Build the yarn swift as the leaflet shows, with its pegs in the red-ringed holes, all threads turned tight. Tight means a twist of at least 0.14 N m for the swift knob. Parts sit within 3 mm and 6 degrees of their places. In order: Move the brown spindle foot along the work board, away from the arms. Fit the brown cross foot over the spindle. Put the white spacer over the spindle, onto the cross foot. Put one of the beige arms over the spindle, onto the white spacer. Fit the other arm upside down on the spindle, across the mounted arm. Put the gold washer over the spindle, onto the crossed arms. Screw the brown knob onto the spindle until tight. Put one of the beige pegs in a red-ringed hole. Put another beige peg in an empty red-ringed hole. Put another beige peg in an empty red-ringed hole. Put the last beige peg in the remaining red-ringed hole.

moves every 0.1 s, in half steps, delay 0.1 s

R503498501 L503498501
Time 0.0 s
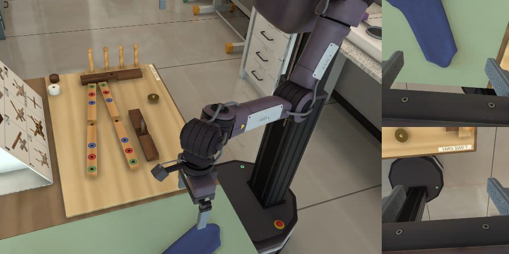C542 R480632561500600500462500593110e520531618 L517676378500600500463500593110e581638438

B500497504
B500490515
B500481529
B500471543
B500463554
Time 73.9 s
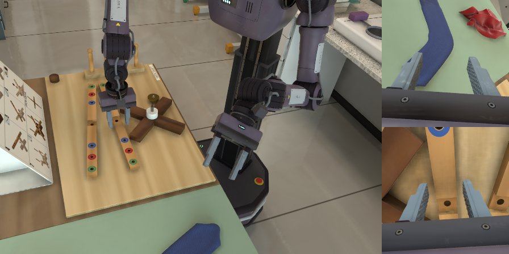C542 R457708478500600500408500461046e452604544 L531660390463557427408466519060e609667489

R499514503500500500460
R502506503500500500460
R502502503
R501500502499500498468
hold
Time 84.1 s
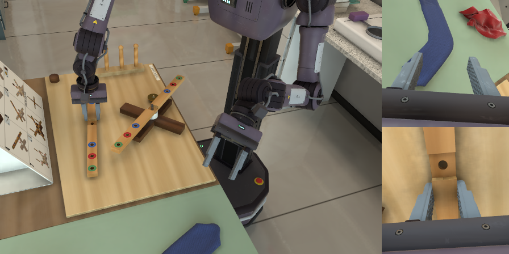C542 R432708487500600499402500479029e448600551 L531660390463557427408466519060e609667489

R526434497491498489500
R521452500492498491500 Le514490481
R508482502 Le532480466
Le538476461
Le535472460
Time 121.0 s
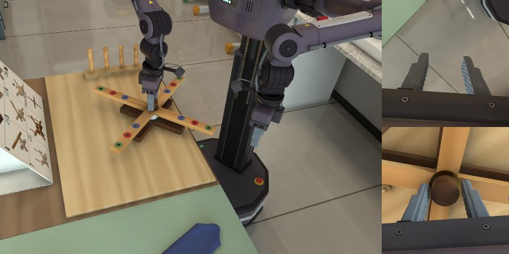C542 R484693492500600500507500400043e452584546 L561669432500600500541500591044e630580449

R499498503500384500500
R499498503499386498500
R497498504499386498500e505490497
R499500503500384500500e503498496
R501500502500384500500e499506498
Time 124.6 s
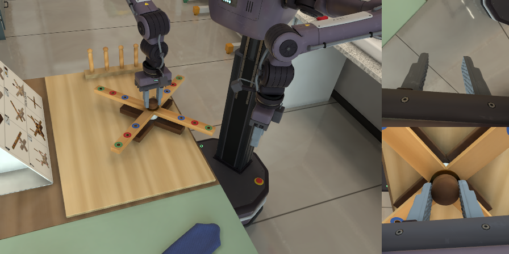C542 R484694492500600500404499472034e448598551 L561669432500600500541500591044e630580449

R503502501500618500500e502508495
R500502500499614498500
R500502500499578498500
R500502500500532500500
hold
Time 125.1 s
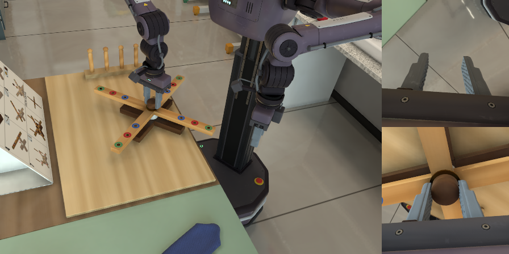C542 R484694492500600500418500558034e448600551 L561669432500600500541500591044e630580450

hold
R501500502500500500500
hold
hold
hold
R499498503500500500500
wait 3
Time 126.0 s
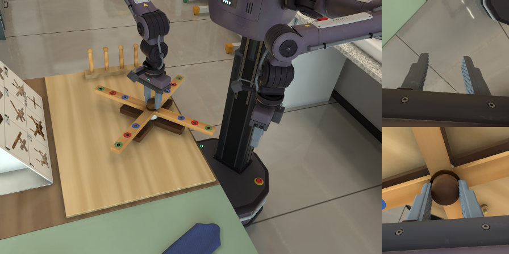C542 R484694492500600501419499559034e448601551 L561669432500600500541500591044e630580450

hold
R501498502500500500510
R501498502500500500509
hold
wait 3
R499500503499476498500e500482496
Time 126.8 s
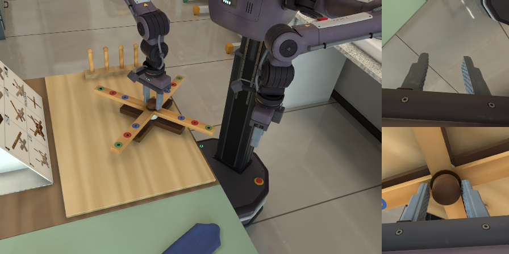C542 R484693492500600501419499559043e448600551 L561669432500600500541500591044e630580450

R499502503499428498500e506464490
R499500503500394500500
R501498502500384500500
R501498502499382498500e507474492
R497498504500382500500
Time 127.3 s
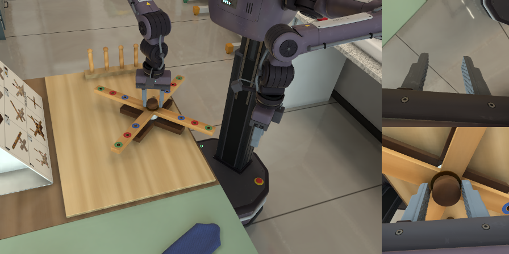C542 R484694492500600500404500472043e449592549 L561669432500600500541500591044e630580450

R497498504500382500500
R501500502500382500500
R501500502499382498500
R499498503499382498500
R499498503500382500500e514470488
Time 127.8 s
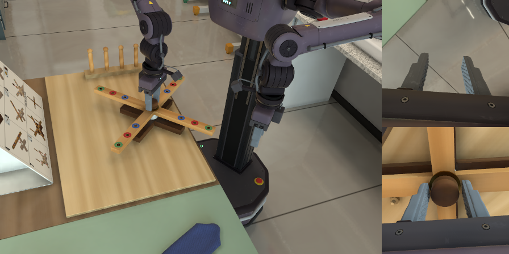C542 R484694492500600500483500402043e451586547 L561669432500600500541500591044e630580450

R500498504498382501500
R499498503500382500500
R499498503500382500500
R499498503499384498500e508492493
R499500503499382498500e504498495
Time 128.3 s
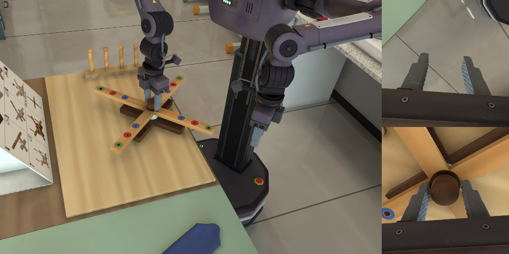C542 R484693492500600500581500441043e455579545 L561669432500600500541500591044e630580450

R499500503500382500500e499504498
R499498503500382500500e501502497
R502500503500382500500e501502497
R501498502499382498500e503504496
R500498504499382498500e502500499
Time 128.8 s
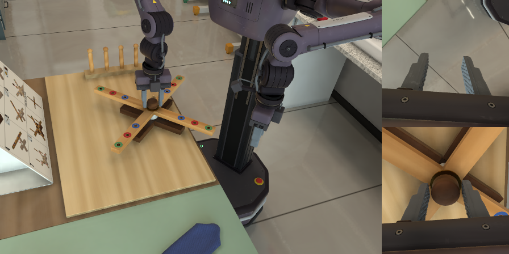C542 R484694492500600500588500547043e455579544 L561669432500600500541500591044e630580450

R499498503500382500500e501502497
R499500503500404500460
R499500503500452500460
R499498503500488500460
hold
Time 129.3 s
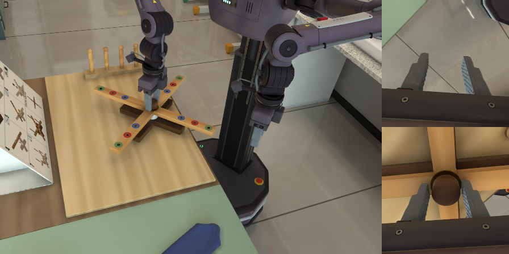C542 R484694492500600500540500591043e455578544 L561669432500600500541500591044e630580449

hold
R499500503498500501490
R499500503500522500490
R499500503500568500490
R499502503498604501500
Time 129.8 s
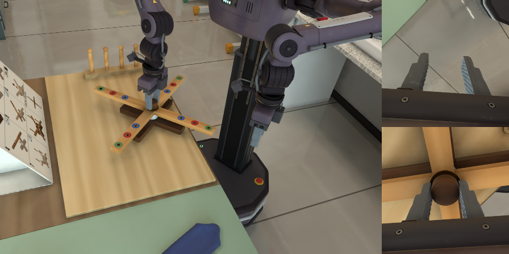C542 R484694492500600500561500579035e454580545 L561669432500600500541500591044e630580450

R499502503500616500500
R499502503500618500500
R501504502498620501500
R501504502498620501500
R501504502500618500500e495528503
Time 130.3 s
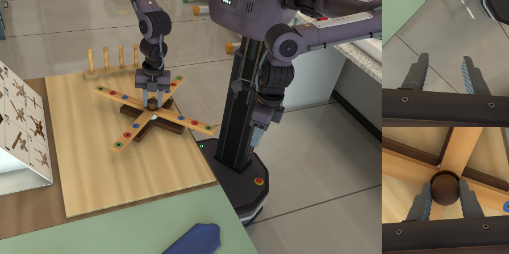C542 R484694492500600500598500481035e450590548 L561669432500600500541500591044e630580449

R499504503500618500500
R501504502500618500500
R501504502500618500500
R501504502500618500500
R501504502500618500500e498524501
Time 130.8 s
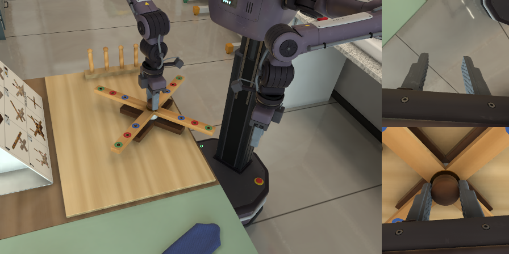C542 R484694492500600500525500403035e448597551 L561669432500600500541500591044e630580449

R501504502500618500500e501506497
R501504502500618500500e502506495
R501504502500618500500e502504495
R501504502500618500500e502502495
R501504502500618500500e502504495
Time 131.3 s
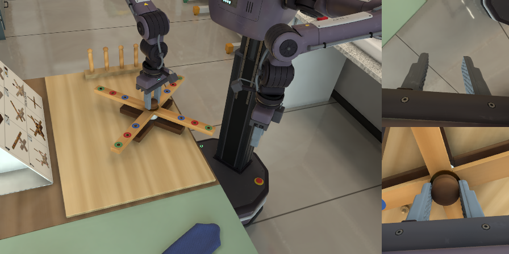C542 R484694492500600500424499435035e448598551 L561669432500600500541500591044e630580449

R501504502500618500500e503500494 Le495500498
R501504502500618500500
R501504502500618500500e502506495
R500504500500618500500e503500494
R500504500500596500500
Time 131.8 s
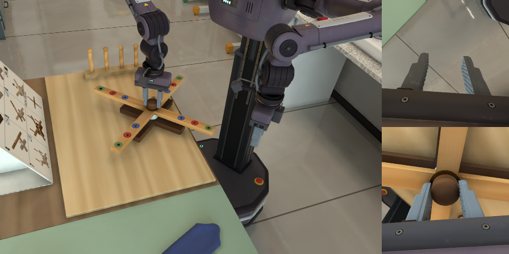C542 R484694492500600500408499539035e448599550 L561669432500600500541500591044e630580449

R500504500500548500500
hold
R500504500498502501500
hold
hold
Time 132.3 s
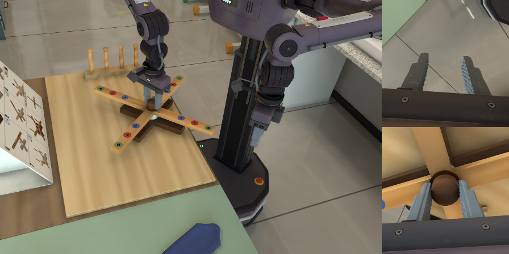C542 R484694492500600500419499559035e448600551 L561669432500600500541500591044e630580449

R499500503500500500500
hold
hold
hold
R499498503500500500500
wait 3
R499498503500500500510
R499498503500500500508
hold
hold
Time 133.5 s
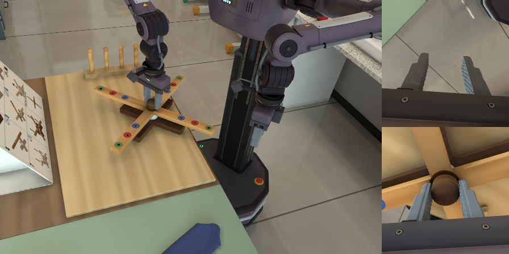C542 R484694492500600501419500559035e448600551 L561669432500600500541500591044e630580449

hold
hold
R502500503500490500500
R501502502500448500500
R500502500499406498500
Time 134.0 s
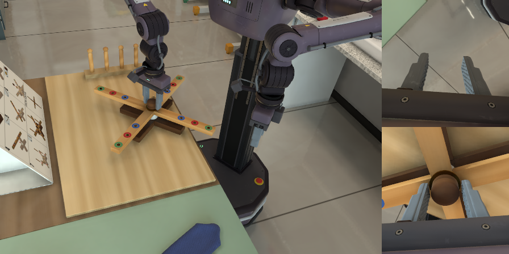C542 R484694492500600501410499544043e448599551 L561669432500600500541500591044e630580449

R500502500499386498500e506476490
R499498503500382500500
R500496504498382501500
R502498503500382500500e505472493
R499498503500382500500
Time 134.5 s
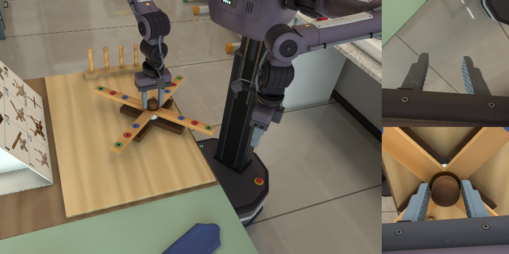C542 R484694492500600500420500440043e449592549 L561669432500600500541500591044e630580450

R499498503500382500500
R499498503500382500500e510470490
R499498503499382498500
R501498502500382500500
R501498502500382500500e518470483
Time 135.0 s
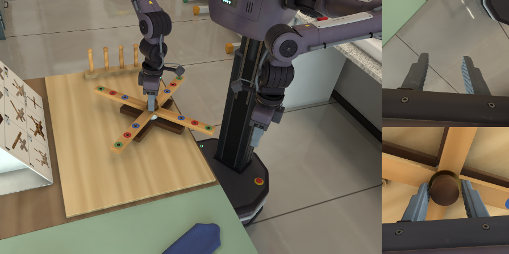C542 R484694492500600500518500402043e452585546 L561669432500600500541500591044e630580449

R500498504500382500500
R499498503499382498500e511482491
R499500503499382498500e508492493
R497500504500382500500e501502497
R499498503500382500500
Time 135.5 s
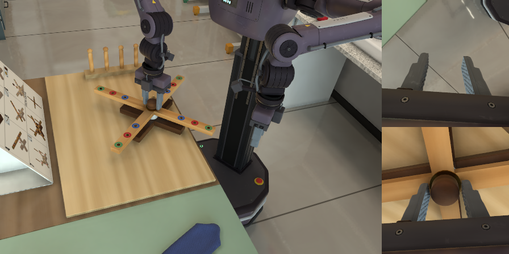C542 R484694492500600500596500474043e454580544 L561669432500600500541500591044e630580449

R501498502500382500500e501502497
R501498502499382498500e498506501
R500500504499384498500e500502500
R499498503500384500500e501502497
R499498503500390500460
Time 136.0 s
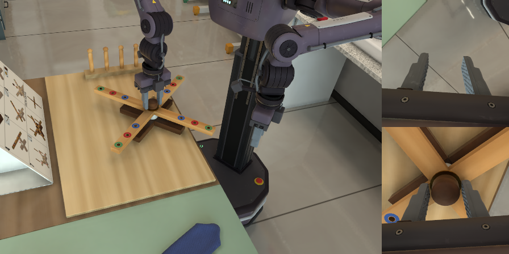C542 R484694492500600500566500575043e455579544 L561669432500600500541500591044e630580449

R499500503500432500460
R501500502500476500460
R500500504500496500463
R499500503499508498500
R499500503500550500500
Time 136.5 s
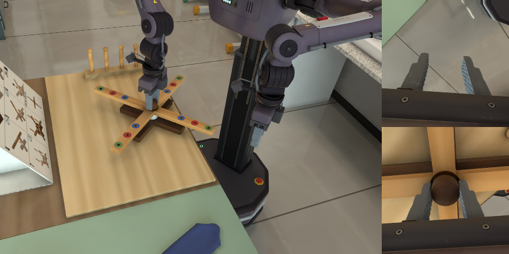C542 R484694492500600500542500591035e455578544 L561669432500600500541500591044e630580449

R501502502500594500500
R501502502498616501500
R499502503498618501500
R499502503500618500500
R499504503500620500500
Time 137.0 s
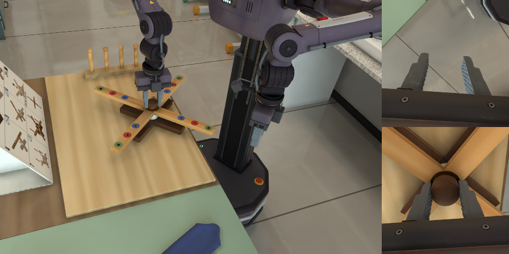C542 R484694492500600500599500513034e451587547 L561669432500600500541500591044e630580449

R501504502500620500500
R501504502500618500500e492528507
R499504503500618500500
R501504502500620500500
R501504502500620500500
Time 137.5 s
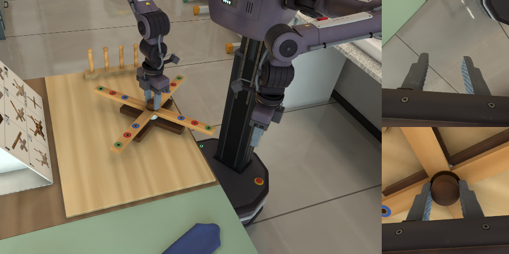C542 R484694492500600500554500416034e448595550 L561669432500600500541500591044e630580449

R501504502500618500500e498526501
R501504502500618500500
R501504502500618500500e502510495
R499504503500620500500e502504495
R501504502500620500500e503496494 Le495504498
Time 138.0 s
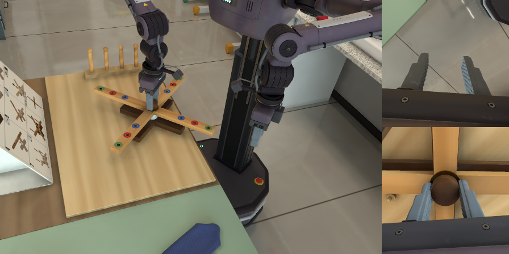C542 R484694492500600500448499414034e448599551 L561669432500600500541500591044e630580449

R501504502500618500500e503502494
R501504502500618500500e502504495
R501504502500620500500e503502496
R501504502500618500500
R501504502500618500500e499522503
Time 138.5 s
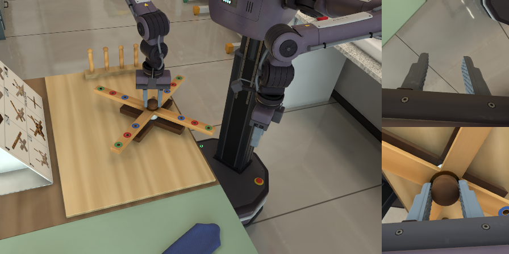C542 R484694492499600500400499509034e448599550 L561669432499600500541500591044e630579449

R501504502499610498500
R501504502499568498500
R501504502500524500500
hold
hold
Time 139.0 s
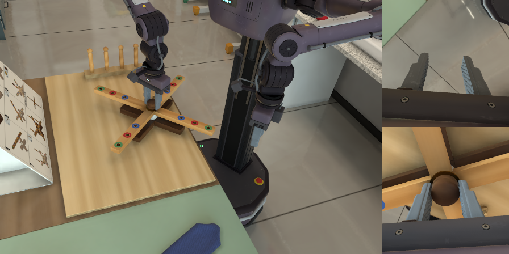C542 R484694492499600500419499558034e448603551 L561669432500600500541500591044e630580449

R501500502500500500500
hold
hold
hold
R499498503500500500500
hold
hold
hold
R501498502500500500510
R501498502500500500509
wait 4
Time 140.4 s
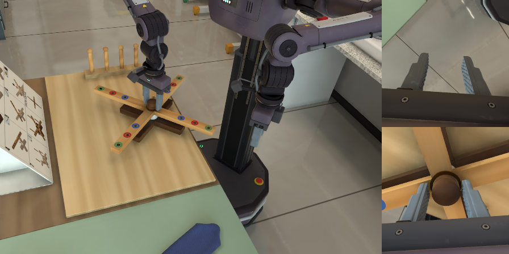C542 R484694492499600501419499559044e448602551 L561669432500600500541500591044e630580449

hold
R499502503499470498500e501478497
R499504503499422498500e503464489
R499500503500394500500
R499498503500388500500
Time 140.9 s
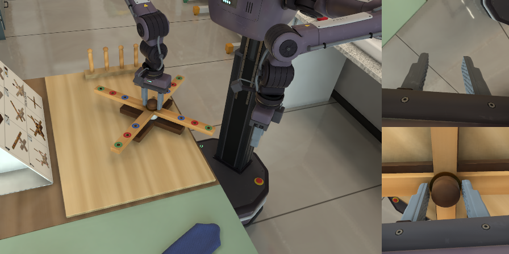C542 R484694492500600500401500514043e448597550 L561669432500600500541500591044e630580449

R502498503500386500500e508476489
R501498502500386500500
R499498503500386500500
R499498503499388498500
R499498503499388498500
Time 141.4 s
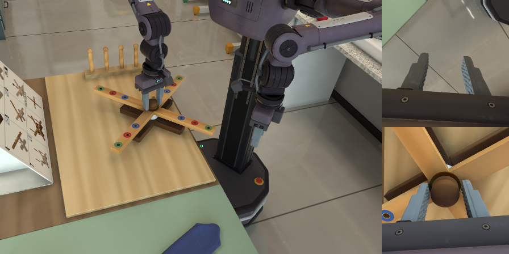C542 R484694492500600500441500419043e450591548 L561669432500600500541500591044e630580449

R499498503500386500500
R499498503500386500500e513474486
R500498504500388500500
R501498502498386501500
R501500502500386500500e515470487
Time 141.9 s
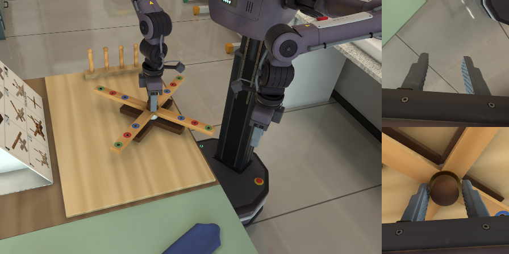C542 R484694492500600500543500410043e452584546 L561669432500600500541500591044e630580449

R499498503500388500500
R499498503499386498500
R499498503499386498500e504500495
R499498503500388500500
R500500504500386500500e501504497
